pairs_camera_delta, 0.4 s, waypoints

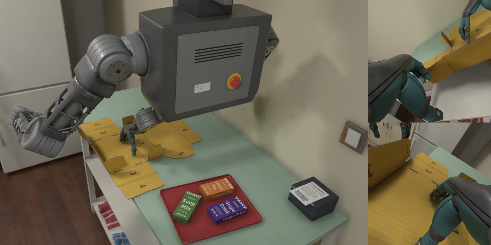R -246 104 1407, -17 85 50, -55 -50 67, 96, tips 14 -13 122, 21 103 125, 4 103 125, -12 104 122. L -517 53 1407, 14 69 71, -62 62 -48, 70, tips 15 -4 124, 21 -89 125, 4 -89 125, -13 -90 122. Base. Camera 865, 5 -84 -53

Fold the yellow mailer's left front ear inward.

R: position x=+8 y=+20 z=+8 rotation rx=-1.1 ry=+1.2 rz=-0.3 grip=-10 thumb thumb_x=+4 thumb_y=+8 thumb_z=+2 index index_x=+0 index_y=+0 index_z=+0 middle middle_x=-2 middle_y=-17 middle_z=+3 ring ring_x=+0 ring_y=+0 ring_z=+0 | L: position x=+18 y=+17 z=+33 rotation rx=+1.2 ry=+3.5 rz=+0.6 grip=+1 thumb thumb_x=+0 thumb_y=+0 thumb_z=+0 index index_x=+0 index_y=+0 index_z=+0 middle middle_x=+0 middle_y=+0 middle_z=+0 ring ring_x=+0 ring_y=-1 ring_z=+0 | base forward=+0 left=+0 turn_left=+0.0
